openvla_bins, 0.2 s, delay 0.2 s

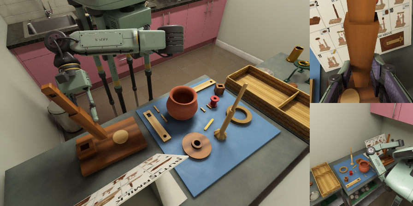R -214 49 495, 33 94 2, -94 33 -5, 31. Base. Camera 622, -4 -68 -73

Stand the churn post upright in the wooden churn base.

109 135 137 115 116 123 2 128 128 128
